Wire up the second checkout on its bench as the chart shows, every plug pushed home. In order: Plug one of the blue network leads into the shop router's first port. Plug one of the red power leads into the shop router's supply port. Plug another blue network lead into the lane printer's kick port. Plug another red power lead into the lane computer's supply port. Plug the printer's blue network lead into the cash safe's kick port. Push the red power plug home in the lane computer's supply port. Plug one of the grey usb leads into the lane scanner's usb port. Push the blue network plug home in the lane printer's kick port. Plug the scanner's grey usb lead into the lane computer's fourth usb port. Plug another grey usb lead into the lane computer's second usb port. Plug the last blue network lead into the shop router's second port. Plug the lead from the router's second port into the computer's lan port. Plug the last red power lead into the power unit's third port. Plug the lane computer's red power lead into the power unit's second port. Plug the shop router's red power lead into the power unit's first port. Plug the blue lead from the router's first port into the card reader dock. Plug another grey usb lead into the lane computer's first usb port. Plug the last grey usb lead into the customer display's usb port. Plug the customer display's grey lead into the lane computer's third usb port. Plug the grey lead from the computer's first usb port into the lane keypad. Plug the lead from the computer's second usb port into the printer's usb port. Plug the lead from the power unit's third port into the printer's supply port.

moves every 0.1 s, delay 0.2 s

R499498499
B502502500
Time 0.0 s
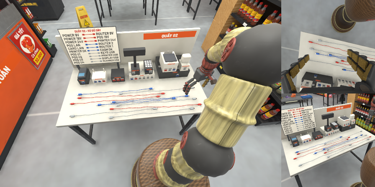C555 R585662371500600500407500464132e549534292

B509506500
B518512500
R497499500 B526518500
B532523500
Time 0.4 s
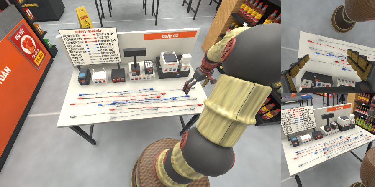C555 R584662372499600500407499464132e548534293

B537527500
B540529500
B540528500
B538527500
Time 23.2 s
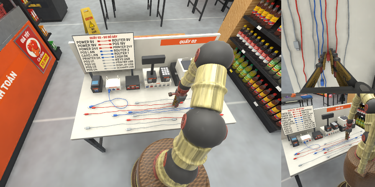C555 R570723377500600501490499600012e554562327

R461460518499482500500
R453463521499480500500
R449466521499480501500
R446471517500480501500
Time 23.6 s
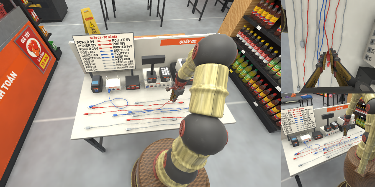C555 R559706382501600501471499596012e546553320

R443477513500480501500
R439484510500479501500
R437490507500479501500
R436496504500480501500
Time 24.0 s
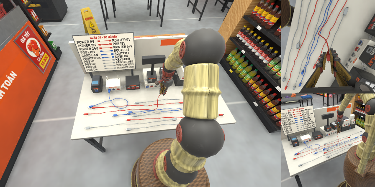C555 R537694390501600500444500583012e535549317

R436498503500480501500
R436499503500480501500
R436500503500480501500
R436503503500479501500
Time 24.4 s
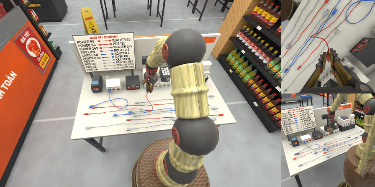C555 R510692393501600500422501563012e523549318

R437507503500479501500
R439513503500480502500
R440518504500480502500
R443524505500480501500
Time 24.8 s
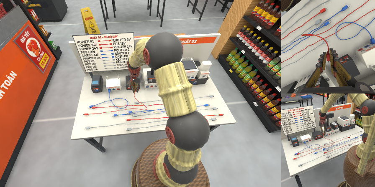C555 R483693394502600500407501536012e510554321

R446529506500480501500
R453532508501481501500
R462531511501484502500
R475527513501489502500
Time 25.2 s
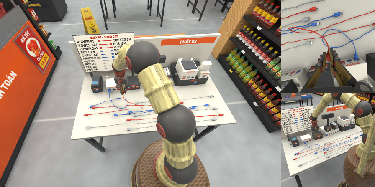C555 R459703397501600499400501508012e496565327

R487523514
R494516511501498501500
R498510508
R500505504
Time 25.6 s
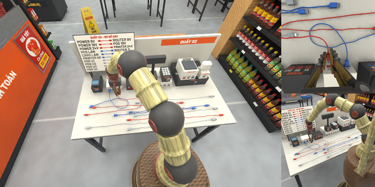C555 R447716402501600500400501491012e488577334

hold
hold
hold
hold
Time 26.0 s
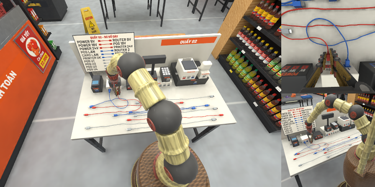C555 R446719404500600501400500490012e487580336

hold
R503498500
hold
hold
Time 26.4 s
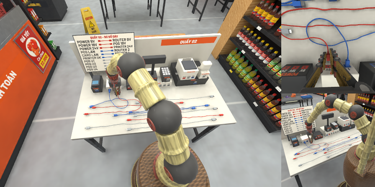C555 R446719405500600501400500490012e487580336

hold
hold
hold
hold
R501500506
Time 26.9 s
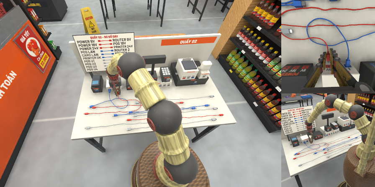C555 R446719405500600501400500490012e487580336

R500502513
R500502512
R500499508
R500497506
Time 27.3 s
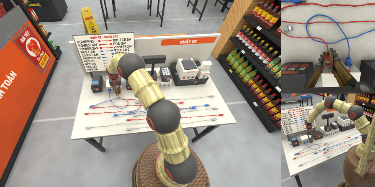C555 R446720408500600500400500490012e487582338

R500496506
R501498506
R500497508
R500497510
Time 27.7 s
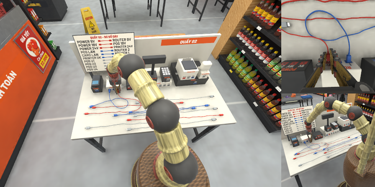C555 R446720411500600500400500490012e487584339

R500497512
R500497512
hold
R500497504
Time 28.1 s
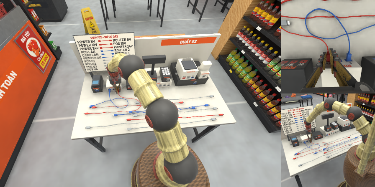C555 R445720414500600499400500490012e487586342

R501497500
R501497498
R501497498
R502497498
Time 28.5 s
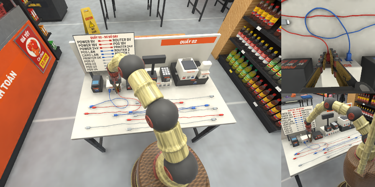C555 R445720413500600500401500490012e487586341

R502497498
hold
hold
R501497498500501500510
R501497499
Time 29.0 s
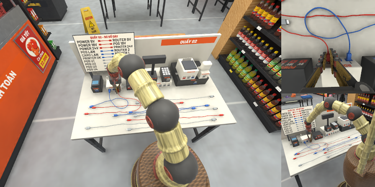C555 R446720412500600501401500490012e487585339

R501497499500500500500
hold
hold
hold
hold
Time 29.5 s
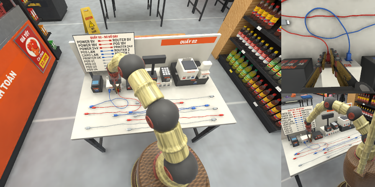C555 R445720412500600500400500490019e487585340

hold
hold
R502493494
R503487488500500500528
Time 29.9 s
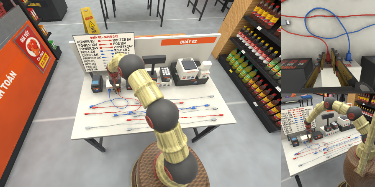C555 R445720412500600500400500490022e487585340

R506482480500497500500
R510480474500493500500
R512482473500485500500
R515487474499477500500
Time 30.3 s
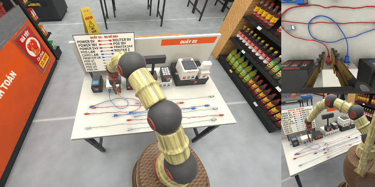C555 R447715406500600501401500487022e488580336

R518494474499473499500
R519497475500473499500
R520499474499473500500
R521499475499473500500
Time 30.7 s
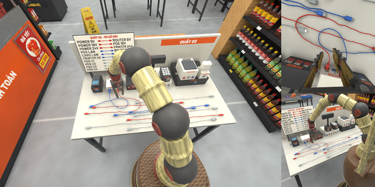C555 R453711395500600501411501455040e492570329

R522500475500473500500
R521499475500473500500
R521499474499473499500
R520500475500473499500
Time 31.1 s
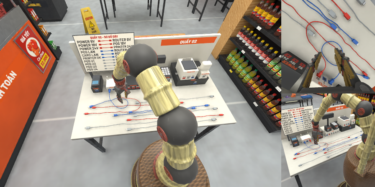C555 R461711385499600501436500423050e496564324

R520501475500473500500
R521500475500474500500
R521500476499475499500
R519501478499476499500
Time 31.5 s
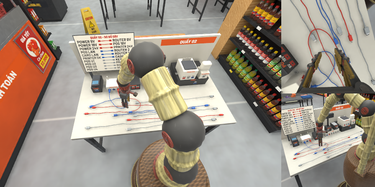C555 R469712374499600501472501404050e500559319

R515504482500480500500
R512506486500484500500
R509508490500491500500
R506508493
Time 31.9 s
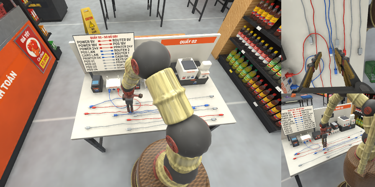C555 R476714366500600501504501400050e503556316

R503505496
hold
hold
hold
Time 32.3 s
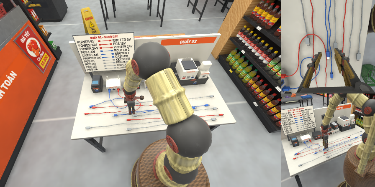C555 R478717363500600501510501400050e503557316

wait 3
R501499500500500500475
hold
hold
R502498499
hold
hold
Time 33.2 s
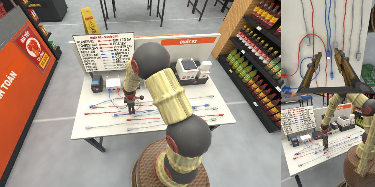C555 R478717363500600500510500400048e503557316

hold
hold
R500501500
R500507500
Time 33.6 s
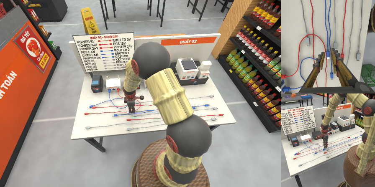C555 R478717363500600500509500400025e503557316

R500512501
R501516501
R501515500500500500500
R501512499
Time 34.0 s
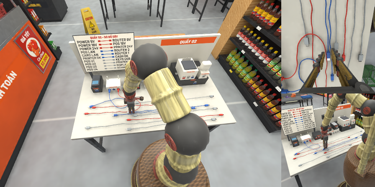C555 R478721364500600500510500400025e502560318

R501506499
hold
R502501499500500500475
hold
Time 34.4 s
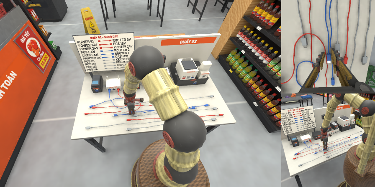C555 R478726364500600500510500400025e501563321

R502501498
hold
hold
hold
